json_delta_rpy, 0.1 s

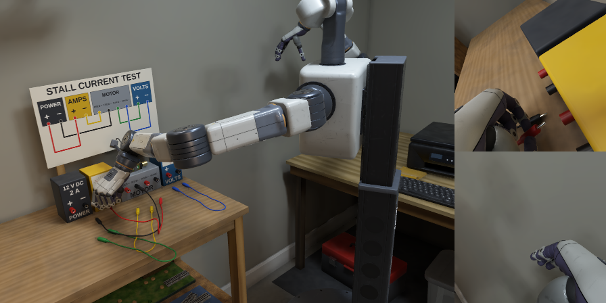R 327 -446 371, 0 0 -100, 100 0 0, 96, tips 15 -12 123, 21 106 124, 4 106 125, -13 107 122, -28 104 102. L 635 441 32, 10 -3 -99, -34 -94 0, 0, tips 18 -37 105, 19 -56 107, 6 -44 63, -10 -43 56, -22 -42 51. Base. Camera -215 1257 614, 43 -83 -35, -90 -44 -6

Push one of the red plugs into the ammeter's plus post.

{"left": {"position": {"x": 1.4, "y": -1.3, "z": -0.6}, "rotation": {"roll": 1.1, "pitch": 2.9, "yaw": -0.2}}}
